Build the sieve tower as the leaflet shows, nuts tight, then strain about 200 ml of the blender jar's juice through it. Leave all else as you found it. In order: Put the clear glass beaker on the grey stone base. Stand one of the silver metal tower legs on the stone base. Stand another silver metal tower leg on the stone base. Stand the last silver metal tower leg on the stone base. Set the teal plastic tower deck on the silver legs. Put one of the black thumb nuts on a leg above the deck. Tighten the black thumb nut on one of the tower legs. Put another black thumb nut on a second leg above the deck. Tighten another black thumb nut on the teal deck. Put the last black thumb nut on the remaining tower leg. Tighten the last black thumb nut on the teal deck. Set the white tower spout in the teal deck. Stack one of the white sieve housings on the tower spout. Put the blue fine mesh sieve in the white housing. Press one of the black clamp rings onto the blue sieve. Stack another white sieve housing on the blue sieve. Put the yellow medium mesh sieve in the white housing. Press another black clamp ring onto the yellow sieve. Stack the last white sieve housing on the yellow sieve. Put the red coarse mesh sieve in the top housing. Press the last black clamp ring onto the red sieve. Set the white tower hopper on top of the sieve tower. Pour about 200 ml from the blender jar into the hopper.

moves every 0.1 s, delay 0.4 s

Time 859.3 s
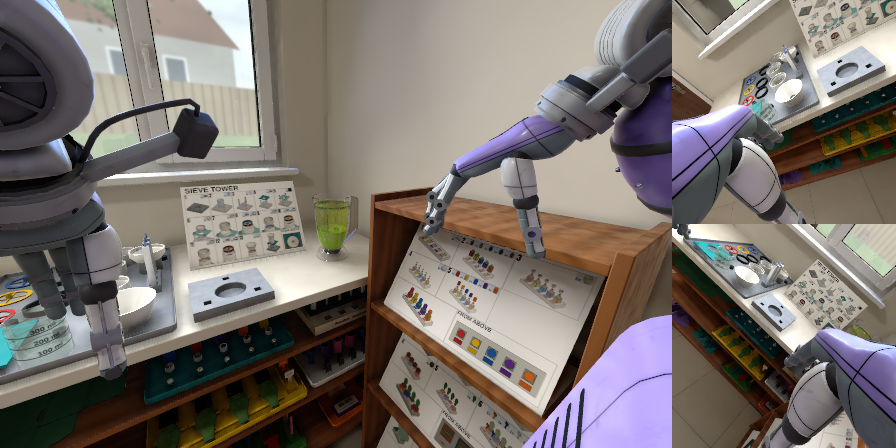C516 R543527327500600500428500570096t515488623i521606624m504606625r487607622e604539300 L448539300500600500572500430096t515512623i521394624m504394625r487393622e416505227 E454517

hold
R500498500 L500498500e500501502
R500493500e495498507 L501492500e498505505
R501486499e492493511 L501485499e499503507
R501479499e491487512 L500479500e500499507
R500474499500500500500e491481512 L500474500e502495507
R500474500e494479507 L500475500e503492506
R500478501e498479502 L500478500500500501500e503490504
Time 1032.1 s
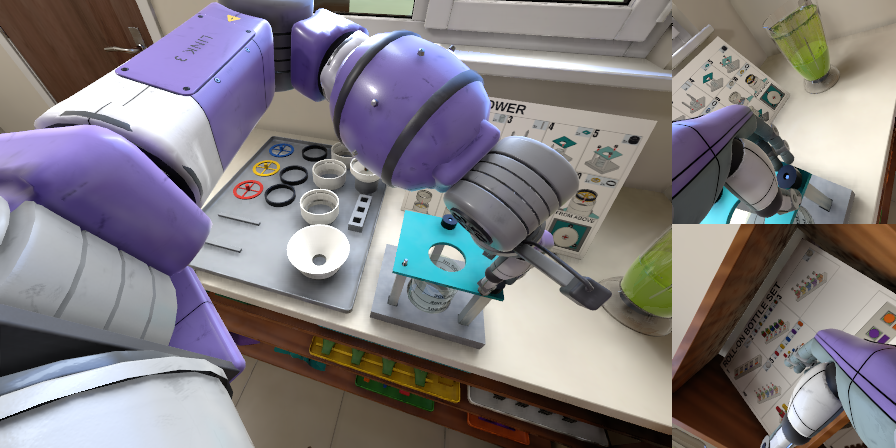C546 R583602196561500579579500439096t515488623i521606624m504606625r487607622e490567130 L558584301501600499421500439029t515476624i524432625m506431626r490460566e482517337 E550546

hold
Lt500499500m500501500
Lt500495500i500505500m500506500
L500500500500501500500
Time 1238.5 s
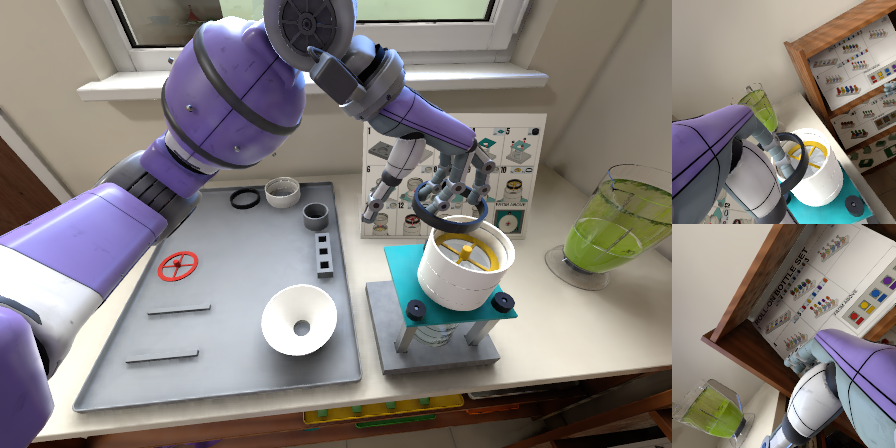C543 R589602235521500598598500479096t515488623i521606624m504606625r487607622e534567134 L530552309512599488401510489088t516525617i521453621m506392624r488450617e440553317 E524543

hold
hold
Lm500494499
L500501501m502494499
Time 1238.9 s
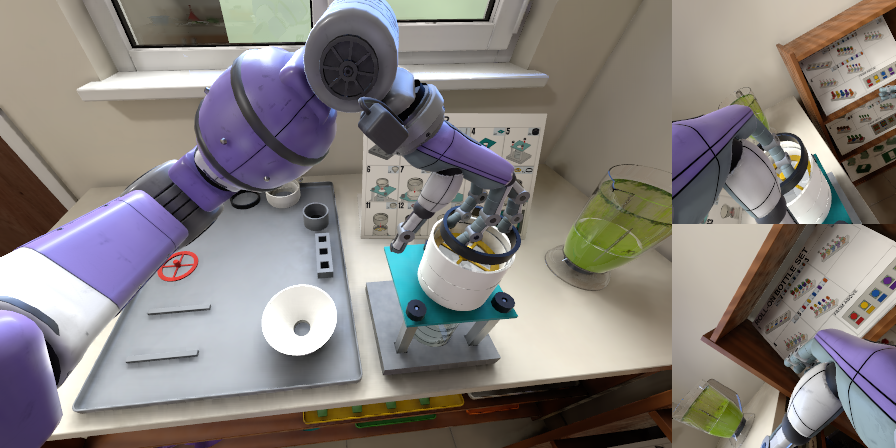C543 R589602235521500598598500479096t515488623i521606624m504606625r487607622e534567134 L536557303512598488401511489088t516525617i521452621m504392624r488450617e447556317 E524543

L501503503498499503500m503494499
L503506504497499505500m503494499
L502509503m503494499
L501510501
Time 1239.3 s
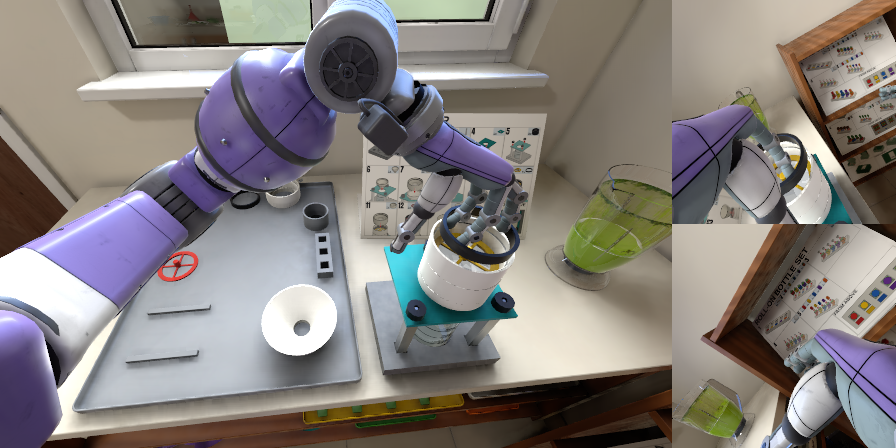C543 R589602235521500598598500479096t515488623i521606624m504606625r487607622e534567134 L536557303513598488401511489088t516525617i521452621m503392624r488451617e447557317 E524543

L499507500m499494498
L499503500i500502499m497494498
L499503500m497494498
L500504500m496494498
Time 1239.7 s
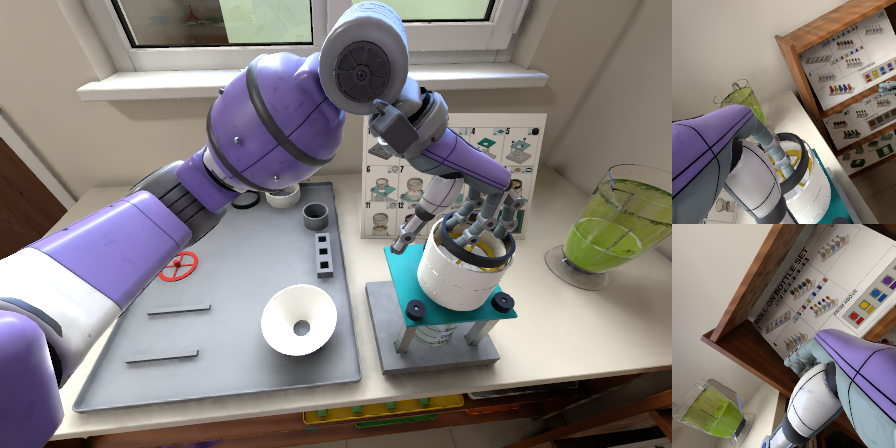C543 R589602235521500598598500479096t515488623i521606624m504606625r487607622e534567134 L536560304508599485401507488088t516525617i521453621m506392625r488450617e448557317 E524543

L501503500
L502501500m499494499
L501502500500500498500m501494499
L500504500500500496500m503494499
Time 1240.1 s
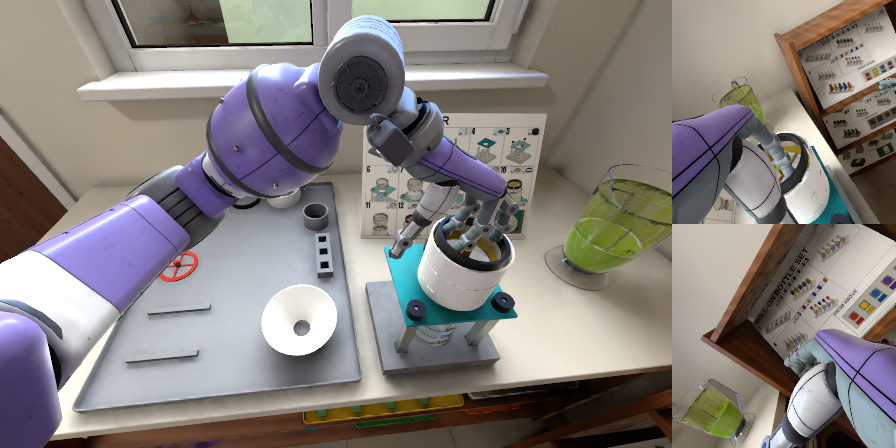C543 R589602235521500598598500479096t515488623i521606624m504606625r487607622e534567134 L536562304508599485401507488088t516525617i521452621m504392624r488450617e447558316 E524543

L499505500500500495500m503494499
L498506500500500495500m503494499
L498507500
L499507500
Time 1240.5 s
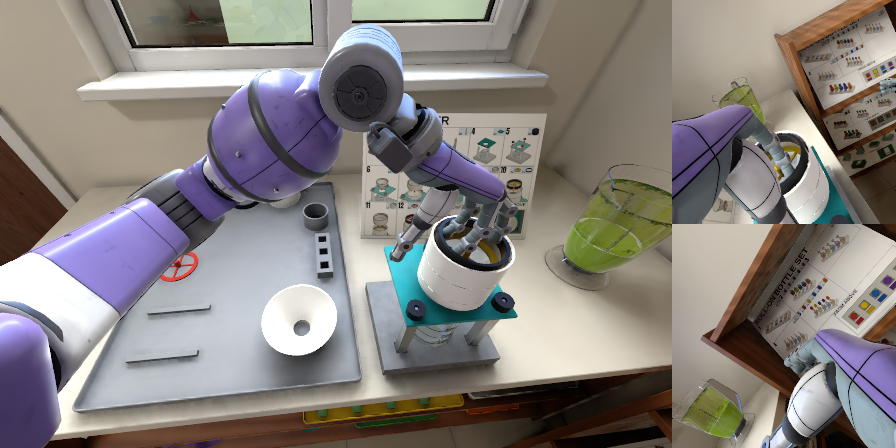C543 R589602235521500598598500479096t515488623i521606624m504606625r487607622e534567134 L537563304510598485401509488088t516525617i521452621m503392624r488451617e447559316 E524543

L500507500m499494498
L500507500m497494498
Lm496494498
hold
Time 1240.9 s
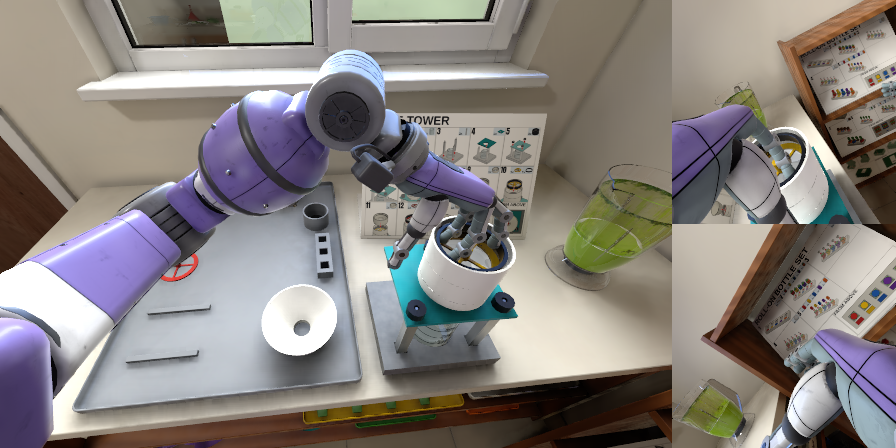C543 R589602235521500598598500479096t515488623i521606624m504606625r487607622e534567134 L536565304516598485402514488088t516525617i521453621m506392625r488450617e443563314 E524543

hold
hold
L500501500500500500500i500496501m500498500r500495502
hold
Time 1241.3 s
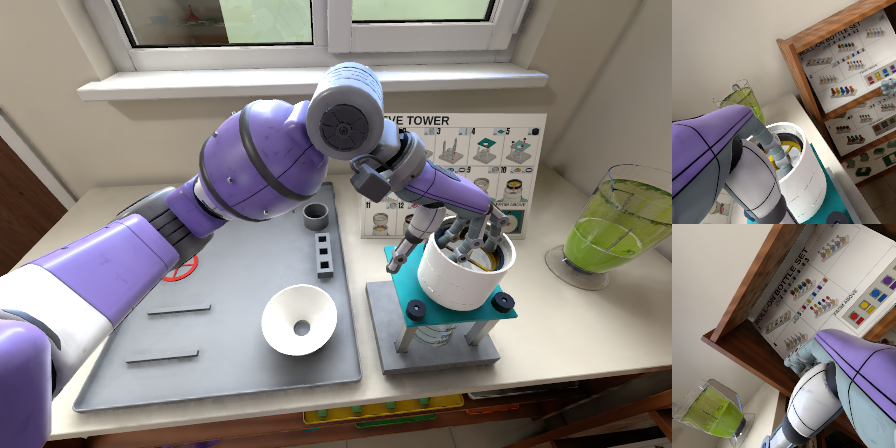C543 R589602235521500598598500479096t515488623i521606624m504606625r487607622e534567134 L536567304516598485402514488088t516525617i521452621m503392624r488450617e442564313 E524543

Li499496501r500495503
Li500495501m500499500r500495502
Li500495501r499495502
L500501500i501495502r499495502
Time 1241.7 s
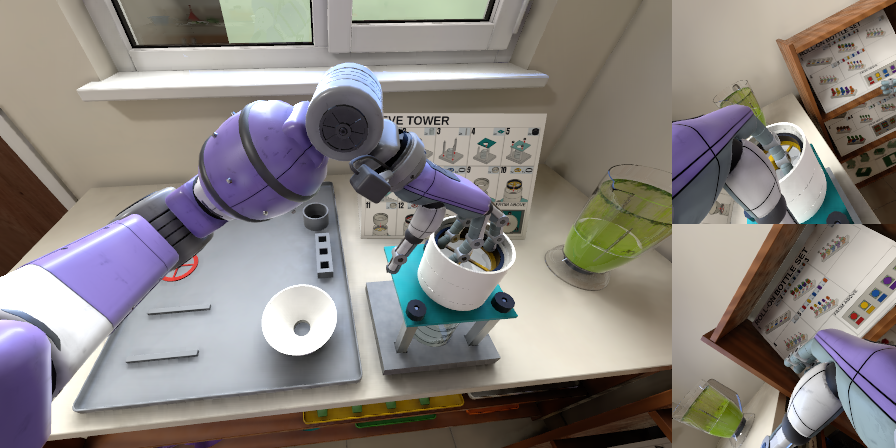C543 R589602235521500598598500479096t515488623i521606624m504606625r487607622e534567134 L536567304516598485402514489090t516525617i521450622m503391624r488449617e442564313 E524543

Lr498495502
Lr498495502
Li501498500r498495502
Li501497500r499495502
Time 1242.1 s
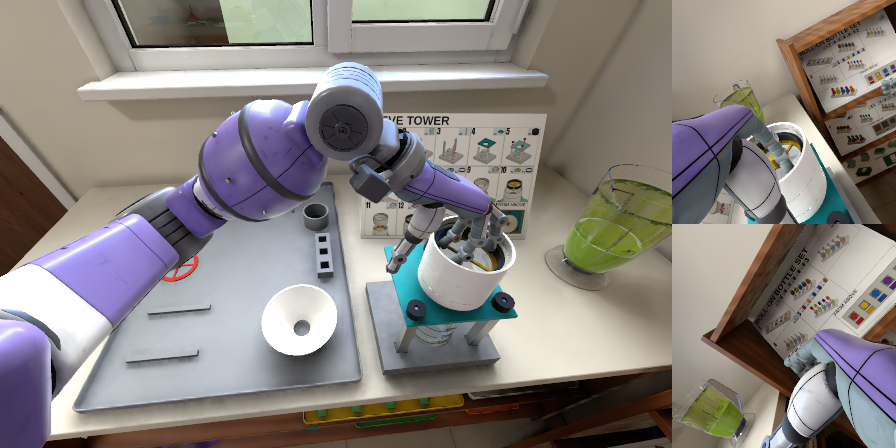C543 R589602235521500598598500479096t515488623i521606624m504606625r487607622e534567134 L536567304516598486402514488093t516525617i521444623m503391624r488446618e442564313 E524543

Lr500494502
Li499500500
Lt500502499r501494502
L500501500i500502500r501494503
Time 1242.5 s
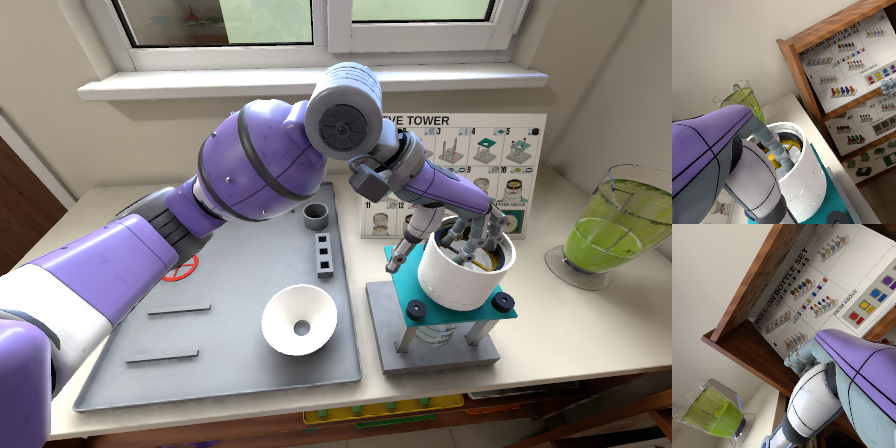C543 R589602235521500598598500479096t515488623i521606624m504606625r487607622e534567134 L536567304516598485402514488094t516525617i522442624m503390624r486443619e442564313 E524543

L499497500i500501500
L499477499r499496503
L500459500r498500501
L500469499r499504499
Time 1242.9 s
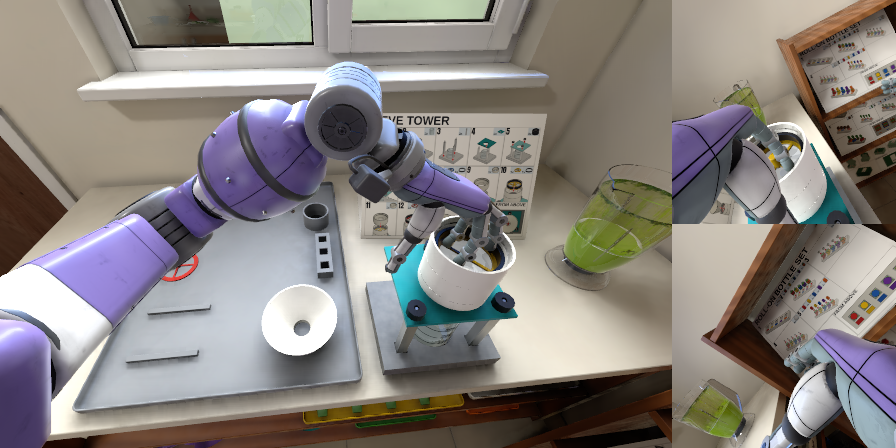C543 R589602235521500598598500479096t515488623i521606624m504606625r487607622e534567134 L536567304516598486402514488095t516526617i521441624m503390624r487440620e442564313 E524543

L500488499i500499501r501504498
hold
hold
L494498508500498500500t499482507i500479502m501511501r500481503
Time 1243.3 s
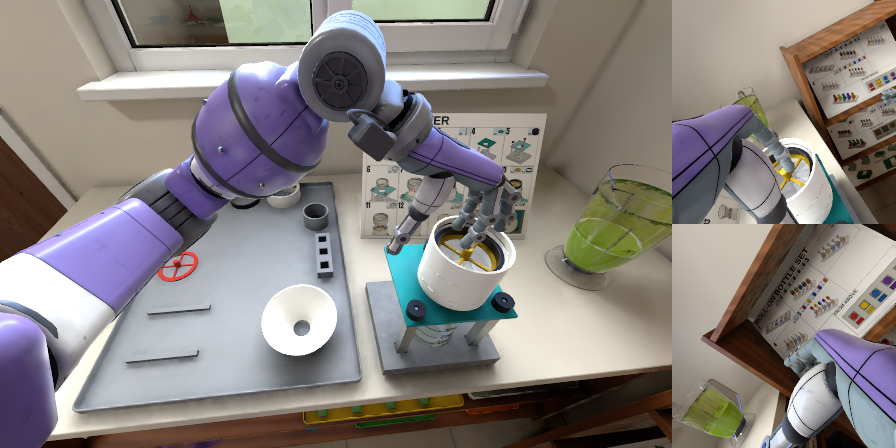C543 R589602235521500598598500479096t515488623i521606624m504606625r487607622e534567134 L536556304516598486402514488096t516527617i521442624m503390624r486436623e445559316 E524543

L488497518501496501500t499484507i500458500m501505501r500460502
L479499530501493501500t499493503i500458498m501497499r501462499
L473503539501491502500t500506497i500469493m500488496r501470495
L470510542502490502500t500508496i500483493m500491496
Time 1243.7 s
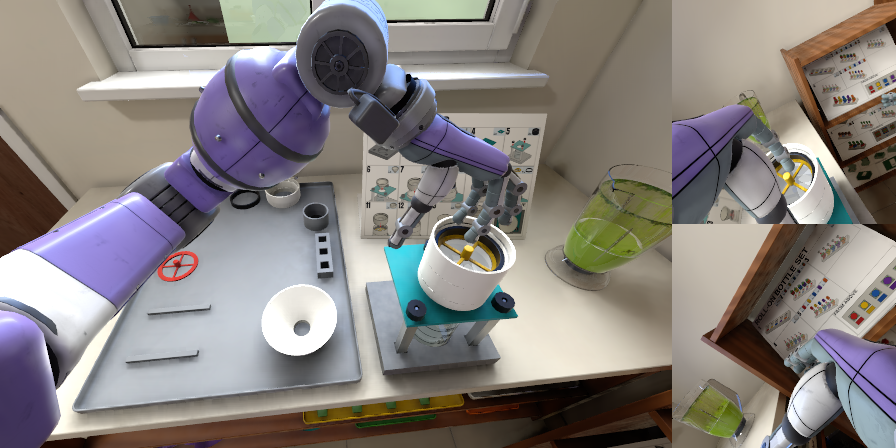C543 R589602235521500598598500479096t515488623i521606624m504606625r487607622e534567134 L536555304516598485402514488096t516526617i521440625m503391624r487439621e446557316 E524543

L470516542502490502500t500505497r500487495
L471520540501490502500
L472521541501490503500
L472523541502490503500
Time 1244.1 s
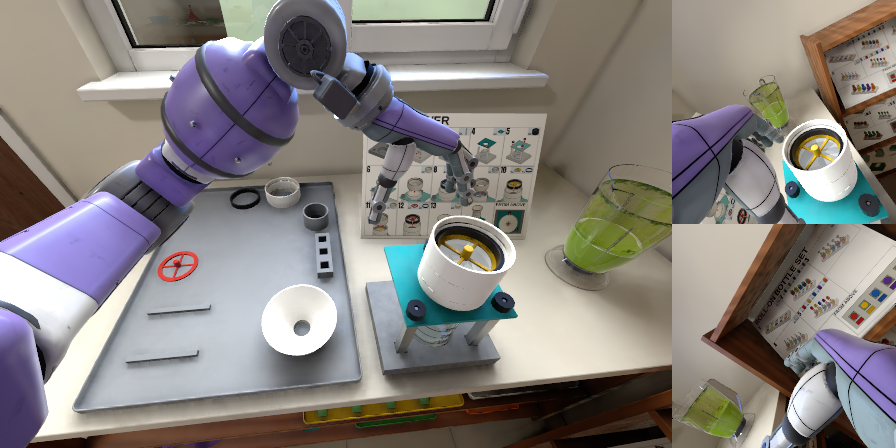C543 R589602235521500598598500479096t515488623i521606624m504606625r487607622e534567134 L526555318515598489403512477096t515517621i521393623m504388622r488395621e438556316 E524543

L472522539502490502500
L472522539502490502500
L472522540501490503500
L472523540501490503500
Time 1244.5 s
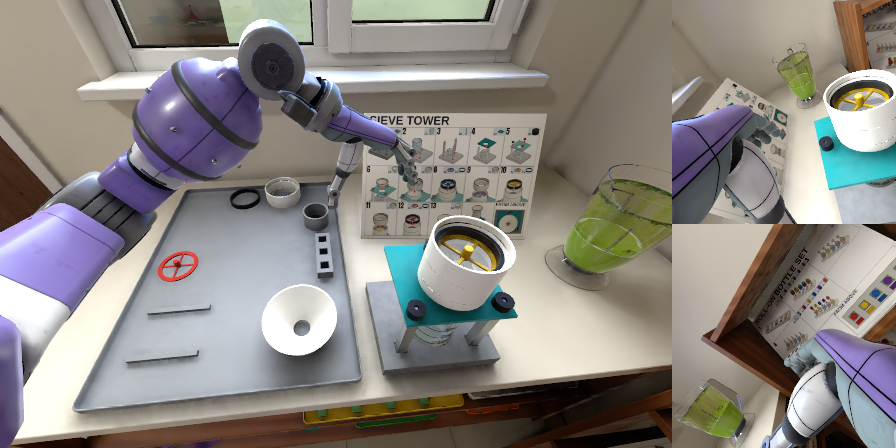C543 R589602235521500598598500479096t515488623i521606624m504606625r487607622e534567134 L513564336513599492407509464096t515520619i521386619m504386621r488385617e426557311 E524543

L472523540501490502500
L472522540501490502500
L472522540501491503500e498498500
L473522539501491503500
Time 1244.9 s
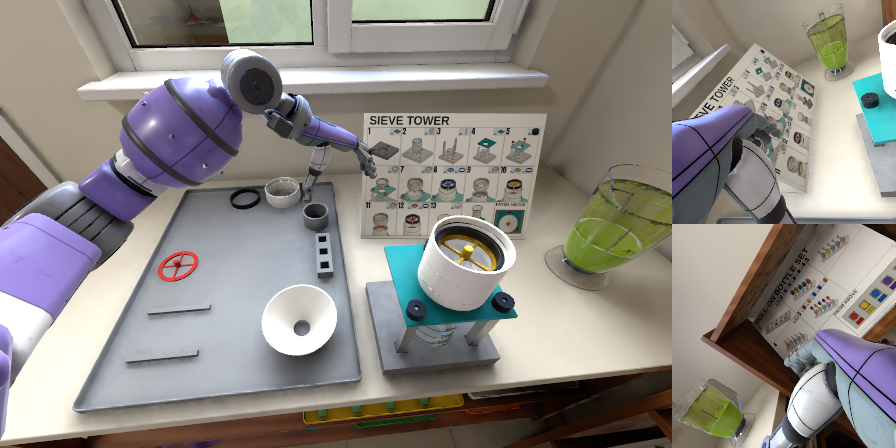C543 R589602235521500598598500479096t515488623i521606624m504606625r487607622e534567134 L501574354511599496414507450096t515520619i521386619m504386621r488385617e419559308 E524543

L472522540501490503500
L473522540501490503500
L473522540501490502500
L473522540501490502500
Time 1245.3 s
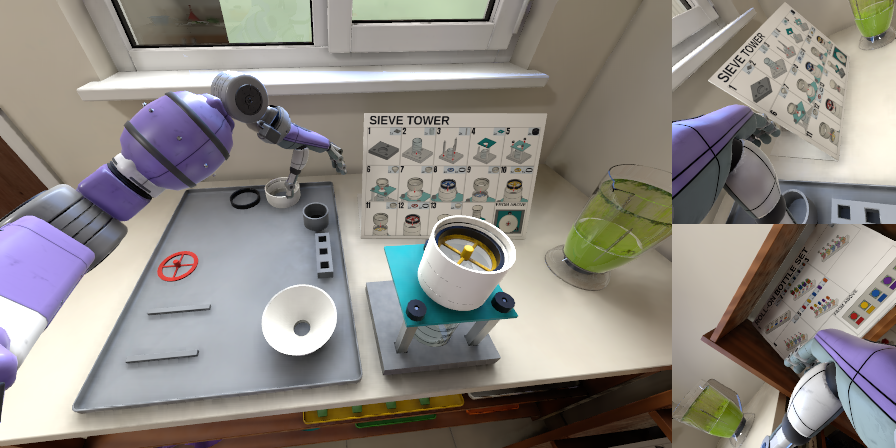C543 R589602235521500598598500479096t515488623i521606624m504606625r487607622e534567134 L487585373507600498422504437096t515520619i521386619m504386621r488385617e418559307 E524543

L473522540501490503500
L474522540501490503500
L475522539501491503500
L481520529501493502500
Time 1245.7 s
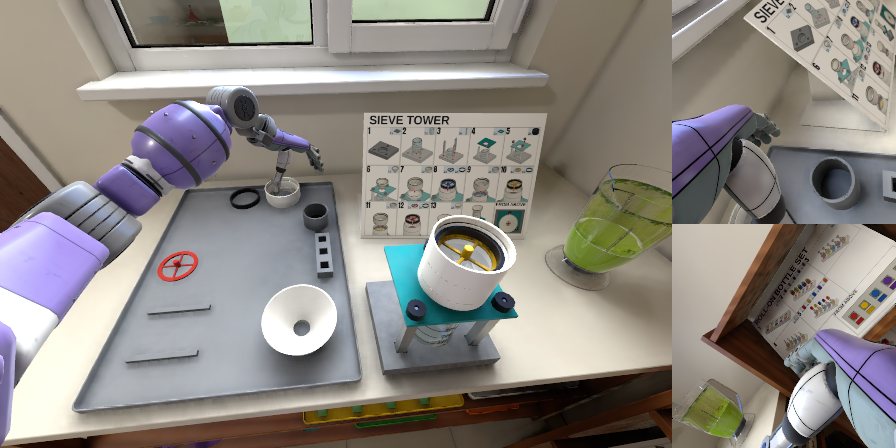C543 R589602235521500598598500479096t515488623i521606624m504606625r487607622e534567134 L476593389505600499431502428096t515520619i521386619m504386621r488385617e421559309 E524543

L489518517501496501500
L496511508501498501500
hold
hold
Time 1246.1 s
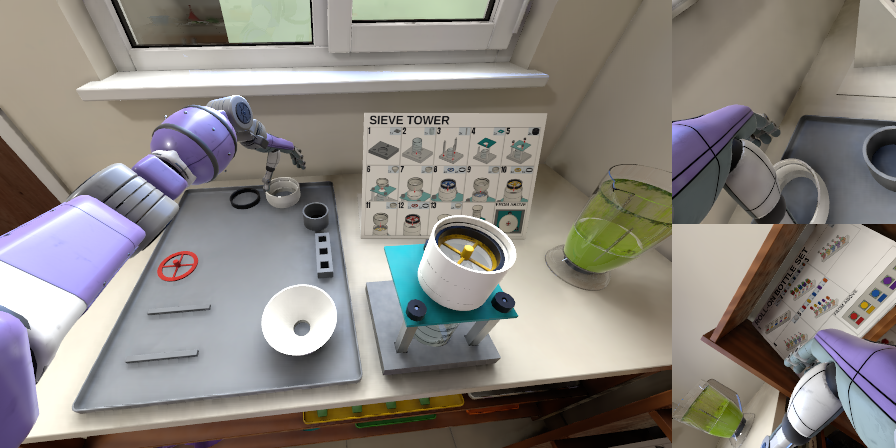C543 R589602234521500598598500479096t515488623i521606624m504606625r487607622e534567134 L465603405501600499442500419096t515520619i521386619m504386621r488385617e433556314 E524543

hold
L500509499
L499518499
L500520499
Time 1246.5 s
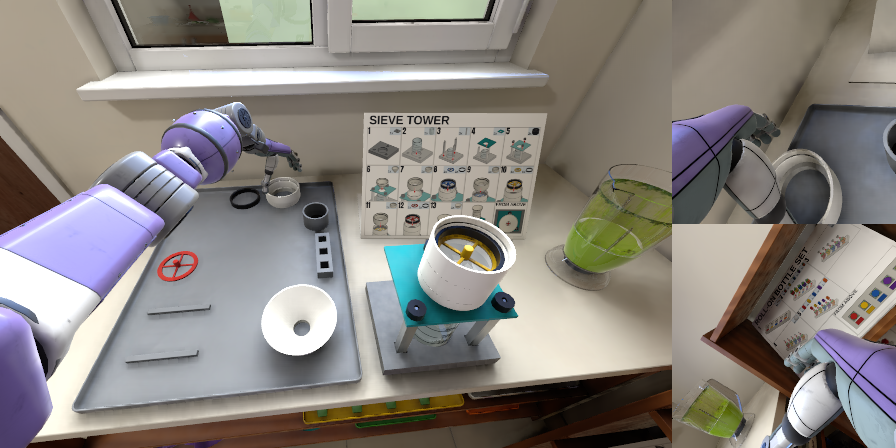C543 R589602235521500598598500479096t515488623i521606624m504606625r487607622e534567134 L463607408500600500444500417096t515520619i521386619m504386621r488385617e439554317 E524543

L501514500
L500507500
hold
L500500500
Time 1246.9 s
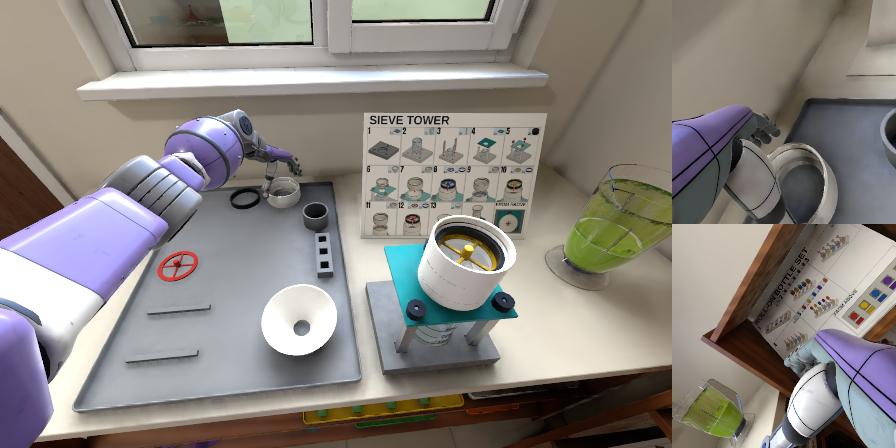C543 R589602235521500598598500479096t515488623i521606624m504606625r487607622e534567134 L463612408500600500444500417096t515520619i521386619m504386621r488385617e440555316 E524543

hold
Lt500496502i500503502m500503502r500503502
Lt500494503i500505503m500505503r500505503
Lt500494503i500506503m500505503r500505503
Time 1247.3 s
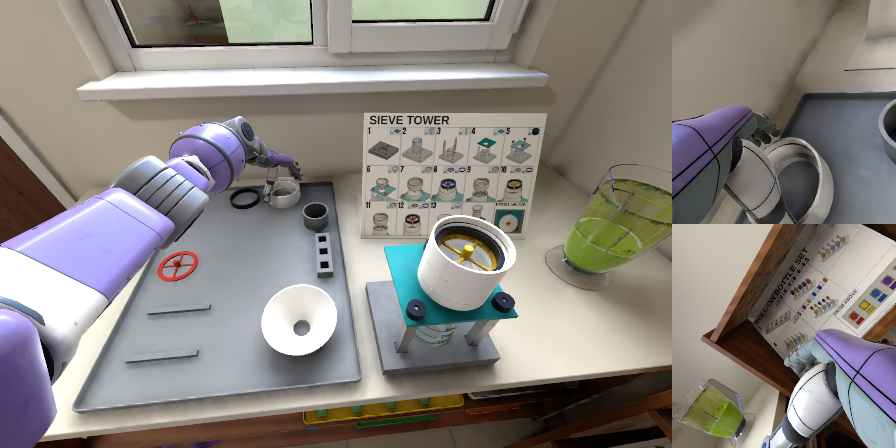C543 R589602235521500598598500479096t515488623i521606624m504606625r487607622e534567134 L463614408500600500444500417096t515520619i521386619m504386621r488385617e442555317 E524543

Lt500495502i500506503m500505502r500505503
Lt500497502i500505503m500505502r500505502
Lt500498501i500504502m500505501r500506501
Lt500497501i500504501m500504500r500505500
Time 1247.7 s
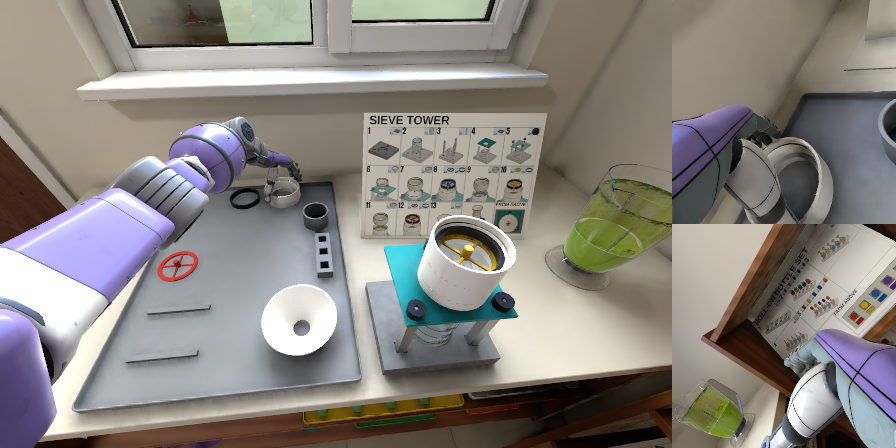C543 R589602235521500598598500479096t515488623i521606624m504606625r487607622e534567134 L463614408500600500444500417096t515516621i521389622m504389623r488388619e442555317 E524543

Lt500495502i500499500m500505500r500505500
Lt500501500i500499500m500506500r500505500
Lt500501500i500503501m500501501r499506500
Lt500493502i500508503m500502501
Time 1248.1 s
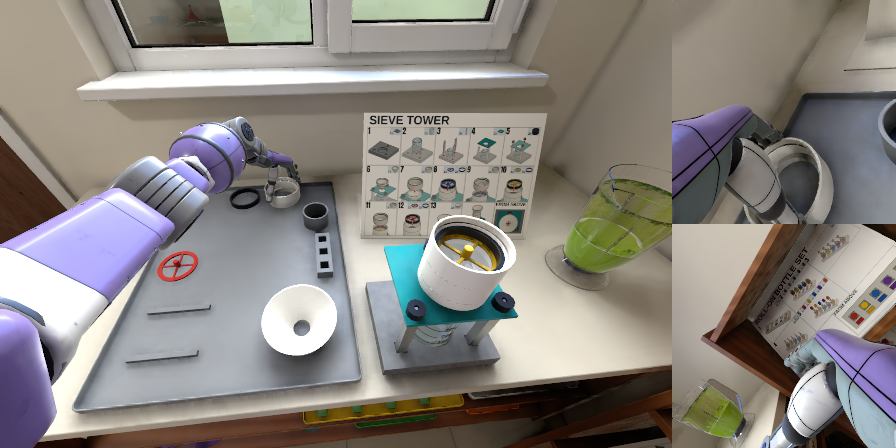C543 R589602235521500598598500479096t515488623i521606624m504606625r487607622e534567134 L463614408500600500444500417096t515512623i521396625m504396625r488396621e442555317 E524543

Lt500485503i500509502m500503500
L500500500t500483504m500504500
L500496500i499507501m500505500r501503501
L501490499t499482504i499511501m500509500r501504501
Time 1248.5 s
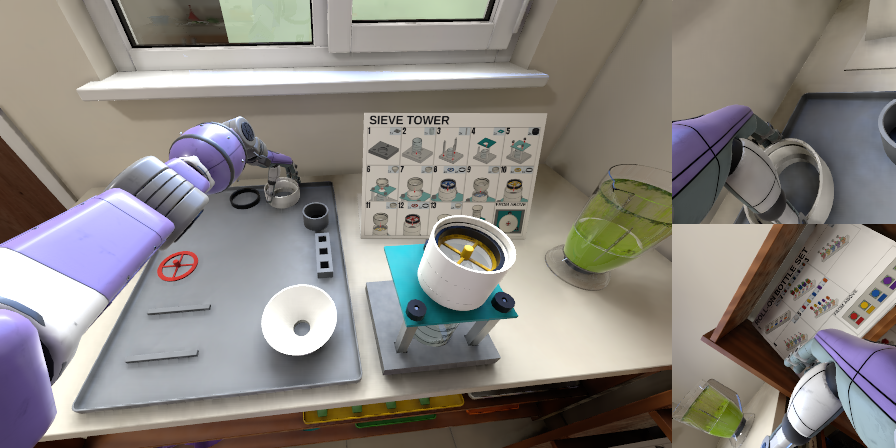C543 R589602235521500598598500479096t515488623i521606624m504606625r487607622e534567134 L463614408500600500444500417096t515514622i521397625m504398625r487402621e442555317 E524543

L506479493501502500500
L512469485500505500500i500509501r500503500
L520466475500508500500e468503489
L527469466500510500500
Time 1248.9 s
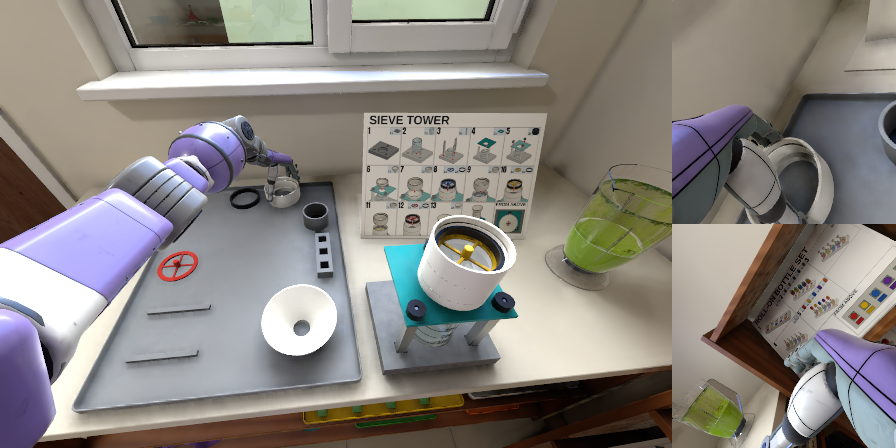C543 R589602234521500598598500479096t515488623i521606624m504606625r487607622e534567134 L463612408500600500444500417096t516511623i521400625m504399625r487403622e441556316 E524543

L530473461499511500500
L531474460499511500500
L532472460499512499500
L531472461499512499500
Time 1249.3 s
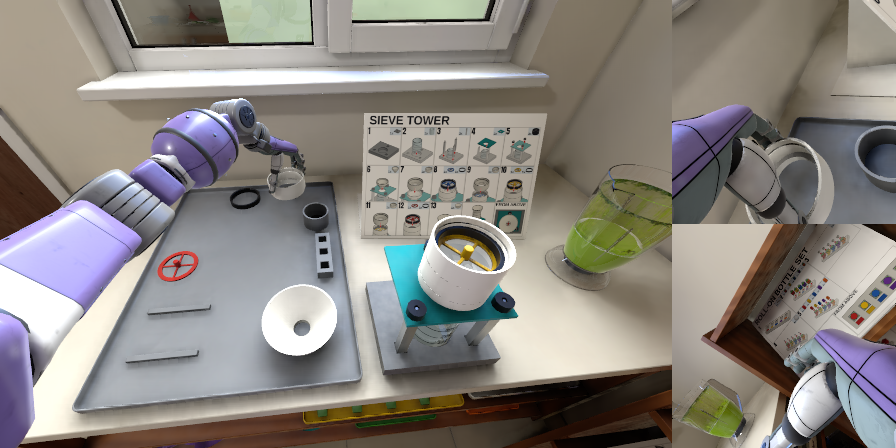C543 R589602235521500598598500479096t515488623i521606624m504606625r487607622e534567134 L469601400500600501437501422096t516511623i521401625m504399625r487403621e431558313 E524543

L531473462499512500500
L531473462499512500500
L532472461499512500500
L532471461499511499500
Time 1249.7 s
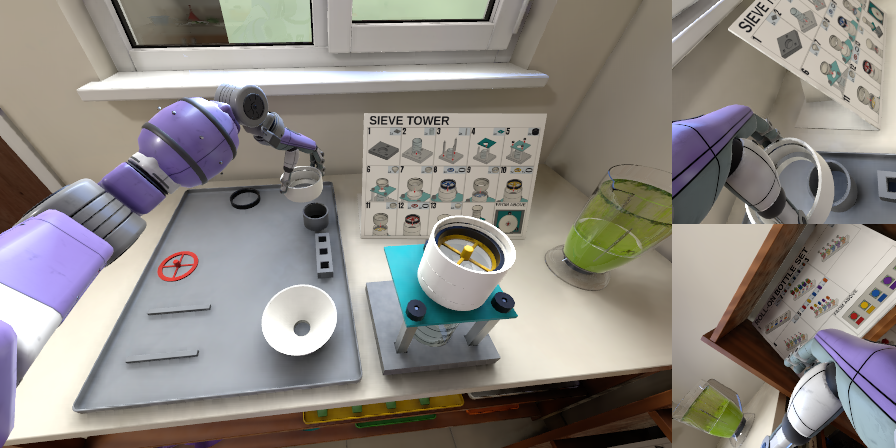C543 R589602235521500598598500479096t515488623i521606624m504606625r487607622e534567134 L482589383500600501425500434096t516511623i521401625m504399625r487403621e422559309 E524543

L532471461499512499500
L532472461499512500500
L531473462500511500500e515491509
L531473462500511500500
